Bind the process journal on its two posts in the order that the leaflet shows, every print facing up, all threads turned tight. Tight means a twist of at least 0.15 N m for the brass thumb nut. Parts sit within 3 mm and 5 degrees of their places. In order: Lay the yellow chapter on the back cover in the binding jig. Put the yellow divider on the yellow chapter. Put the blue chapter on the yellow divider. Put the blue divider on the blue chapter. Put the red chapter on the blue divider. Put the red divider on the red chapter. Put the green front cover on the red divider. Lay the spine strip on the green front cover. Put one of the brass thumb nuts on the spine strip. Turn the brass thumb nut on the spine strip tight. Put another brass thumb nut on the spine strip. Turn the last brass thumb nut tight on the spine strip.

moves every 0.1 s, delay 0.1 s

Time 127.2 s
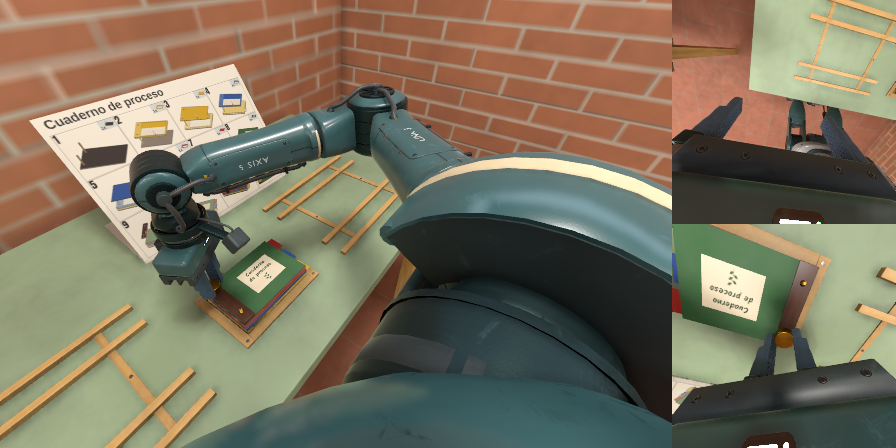C543 R447604322500600500472500404024e514545355 L406538211500600500558500581110e419497138 E446543

R500501500500559499500
R500501500500559500500
R500501500500559500500e501502500
R500501500500559499500
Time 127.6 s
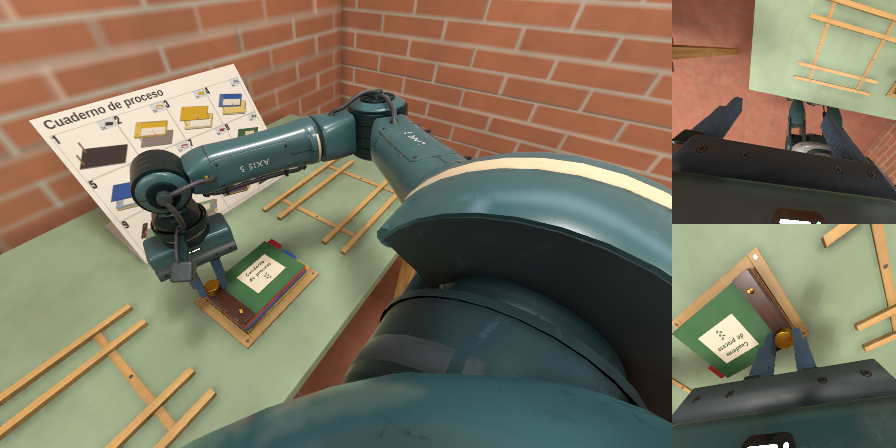C543 R447604322500600500408499462024e514547355 L406538211500600500558500581110e419497138 E446543

R500501500500559499500
R500501500500559499500
R500501500500557499500e500501500
R500501500500549499500
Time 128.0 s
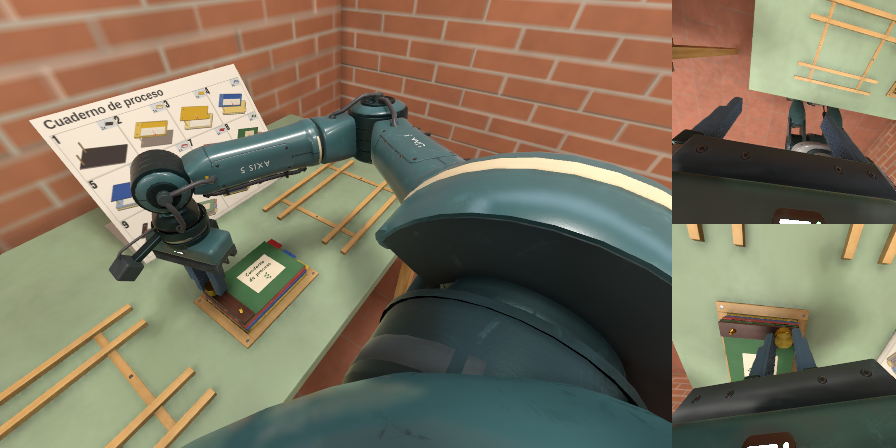C543 R447604322500600499416500555024e514548355 L406538211500600500558500581110e419497138 E446543

R500501500500538499500
R500501500500522499500
hold
hold
